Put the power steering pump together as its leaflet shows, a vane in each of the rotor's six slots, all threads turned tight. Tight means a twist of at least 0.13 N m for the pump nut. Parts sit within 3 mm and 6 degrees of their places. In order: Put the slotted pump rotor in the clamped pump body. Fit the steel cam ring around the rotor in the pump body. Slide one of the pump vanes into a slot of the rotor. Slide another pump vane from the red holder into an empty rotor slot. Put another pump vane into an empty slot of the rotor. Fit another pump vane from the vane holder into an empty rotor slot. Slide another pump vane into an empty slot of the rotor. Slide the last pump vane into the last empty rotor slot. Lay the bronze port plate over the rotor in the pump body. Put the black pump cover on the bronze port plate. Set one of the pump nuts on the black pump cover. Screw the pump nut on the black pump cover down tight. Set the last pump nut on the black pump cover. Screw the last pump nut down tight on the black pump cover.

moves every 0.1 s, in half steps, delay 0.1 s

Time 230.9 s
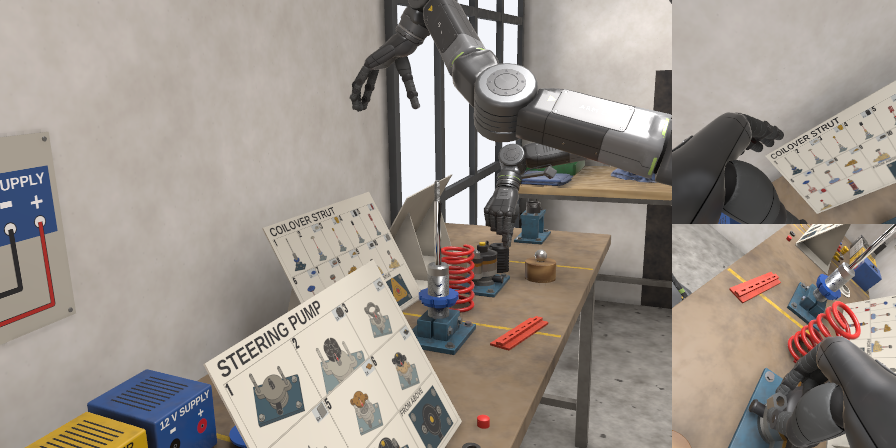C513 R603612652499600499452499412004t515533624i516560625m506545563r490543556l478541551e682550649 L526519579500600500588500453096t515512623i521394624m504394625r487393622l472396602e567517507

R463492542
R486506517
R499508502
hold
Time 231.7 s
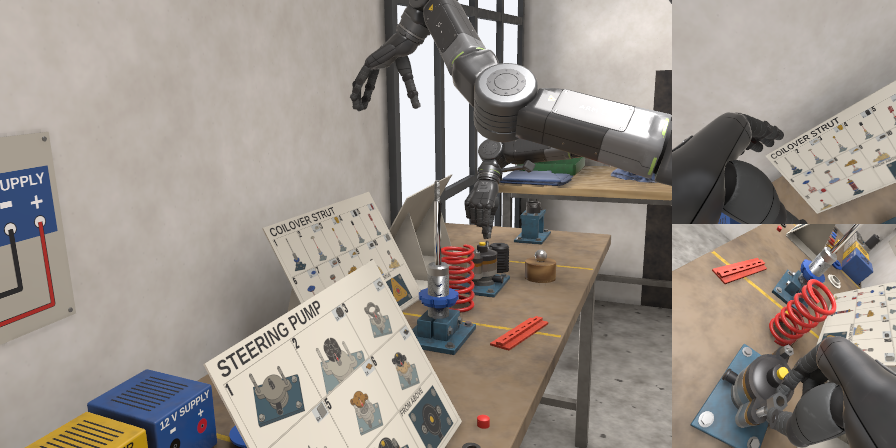C513 R594610662499600500452499412004t515533624i516560625m506545563r490543556l478541551e669551647 L526519579500600500588500453096t515512623i521394624m504394625r487393622l472396602e567517507

R502514504
R502514504
R500514500
R501516498
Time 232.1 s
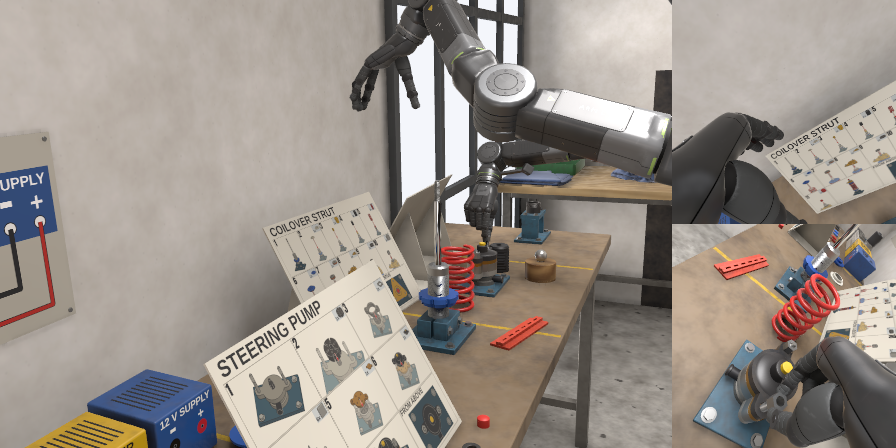C513 R594613663500600500452500412004t515533624i516560625m506545563r490543556l478541551e667552646 L526519579500600500588500453096t515512623i521394624m504394625r487393622l472396602e567517507

R501516496
R500514497
R500506497
hold
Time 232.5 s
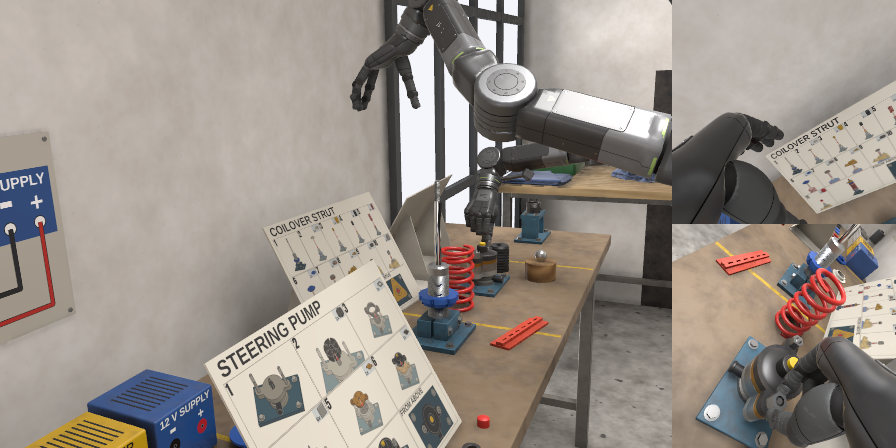C513 R595616663500600500452500412004t516533624i516560625m506545563r490543556l478541551e666553646 L526519579500600500588500453096t515512623i521394624m504394625r487393622l472396602e567517507

hold
hold
R501500498500532500500t501517494i503485495
R501500498500568500500e580488519
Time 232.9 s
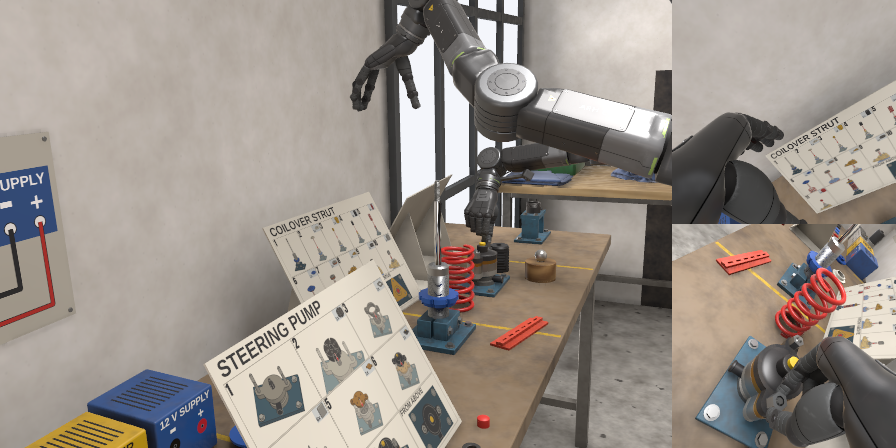C513 R594616663500600500447500415004t516533624i516559625m506545563r490543556l478541551e668554646 L526519579500600500588500453096t515512623i521394624m504394625r487393622l472396602e567517507

R501500498500598500500
R501500498500610500500i502484494e601466516
R500500497502602501500e574454511
R500500497500584503500e546448507
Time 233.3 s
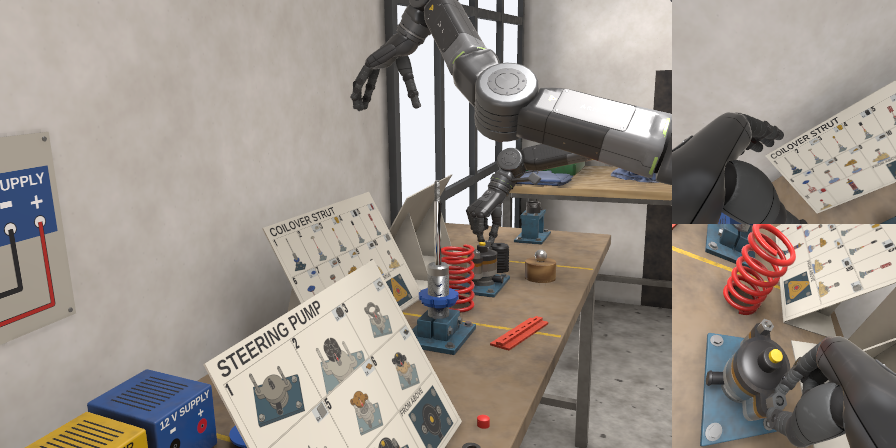C513 R595617663501600501409501458004t516533624i517560625m506545563r490543556l478541551e683550649 L526519579500600500588500453096t515512623i521394624m504394625r487393622l472396602e567517507

R500500497500568503500
R501500498500564500500
R501500498500562500500
R501500498500564500500
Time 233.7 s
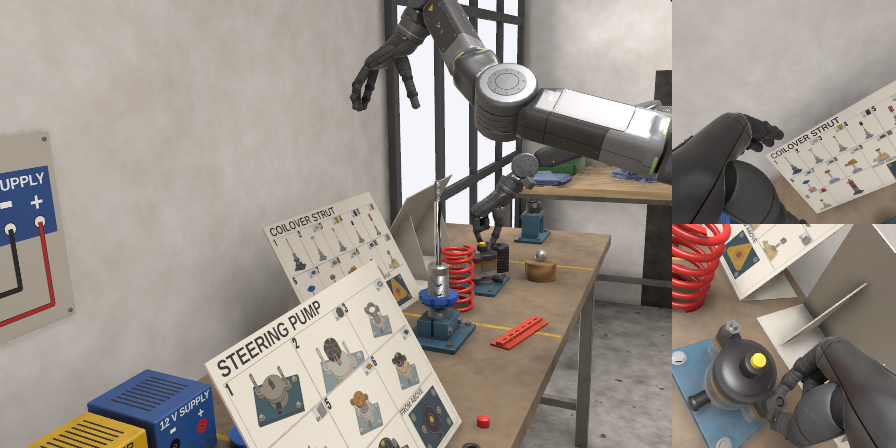C513 R595617663501600500400501509004t515532624i517559625m506545563r490543556l478541551e690541650 L526519579500600500588500453096t515512623i521394624m504394625r487393622l472396602e567517507

R500500497502564501500
R500500497502564501500
R500500497500566500500t503518494i501486495
R500500497500580500500
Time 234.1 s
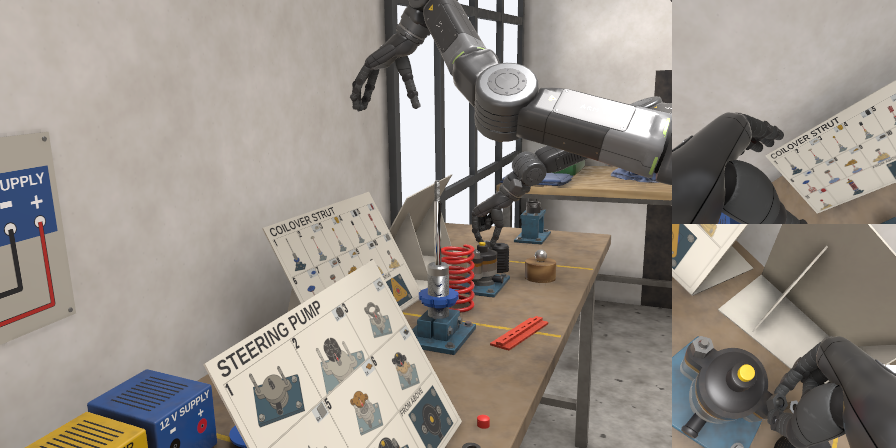C513 R595617663501600500413501549004t514533624i517559625m506545563r490543556l478541551e690540650 L526519579500600500588500453096t515512623i521394624m504394625r487393622l472396602e567517507

R501500498502594501500e454506499
R500500500502608501500t505518494
R500500500503620500500
R500500500501632498500e387514483
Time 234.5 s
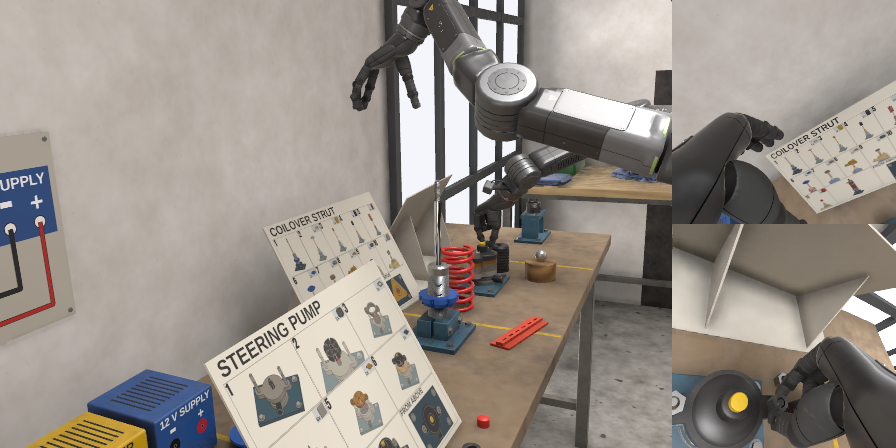C513 R595617663500600499453501588005t514532624i516559625m506545563r490543556l478541551e683541650 L526519579500600500588500453096t515512623i521394624m504394625r487393622l472396602e567517507

R500500497501636498500
R500500497501628498500
R500500497501612498500e410520468
R500500497501582498500t503509498i501493498
